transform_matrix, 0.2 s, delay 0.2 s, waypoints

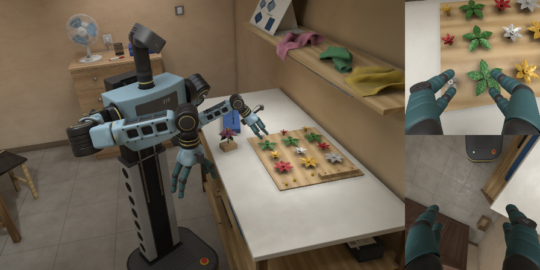R 504 -140 327, 0 0 -100, 0 100 0, 112, tips 19 -66 131, 19 66 131, -19 66 131, -19 -66 131. L 160 569 87, 36 45 -82, 79 -61 0, 61, tips 19 39 131, 19 -39 131, -19 -39 131, -19 39 131. Base. Camera 1199 -626 956, -69 53 -48, 64 76 -8
right matrix: -1.000 0.000 -0.002 0.504 0.000 1.000 -0.001 -0.140 0.002 -0.001 -1.000 0.327; gripper: 0.112; thumb: 0.019 -0.066 0.131; index: 0.019 0.066 0.131; middle: -0.019 0.066 0.131; ring: -0.019 -0.066 0.131
left matrix: 0.501 0.789 0.357 0.160 0.645 -0.615 0.454 0.569 0.577 0.003 -0.817 0.087; gripper: 0.061; thumb: 0.019 0.039 0.131; index: 0.019 -0.039 0.131; middle: -0.019 -0.039 0.131; ring: -0.019 0.039 0.131
base: 0.000 0.000 0.000

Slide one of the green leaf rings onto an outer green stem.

left matrix: 0.428 0.862 0.272 0.204 0.727 -0.507 0.463 0.565 0.537 0.000 -0.844 0.076; thumb: 0.019 0.038 0.131; index: 0.019 -0.038 0.131; ring: -0.019 0.038 0.131
